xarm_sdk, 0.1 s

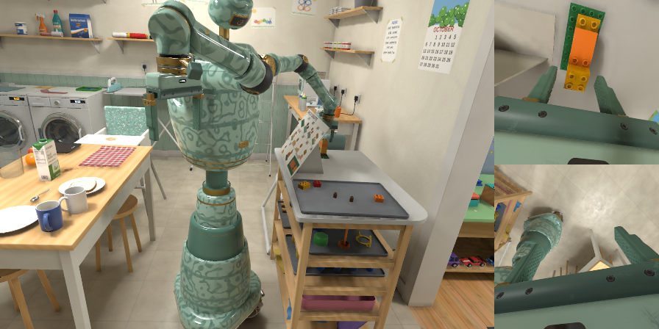R 336 -485 422, 0 0 -100, 0 -100 0, 110. L 180 711 102, -1 2 -100, 80 60 0, 58. Base. Camera 859 -909 610, -56 74 -37, 78 62 5
right.set_servo_cartesian([336.2, -484.6, 422.4, -180.0, 0.0, 0.0])
right.set_gripper_position(850)
left.set_servo_cartesian([180.1, 710.7, 102.4, 179.9, -1.2, 127.1])
left.set_gripper_position(451)
base.move(0.0, 0.0, 0.0)

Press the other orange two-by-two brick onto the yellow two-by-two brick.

right.set_servo_cartesian([336.1, -484.7, 422.2, -180.0, 0.0, 0.0])
left.set_servo_cartesian([181.6, 709.8, 128.1, 179.9, -1.2, 127.4])
base.move(-0.1, 0.1, 0.0)
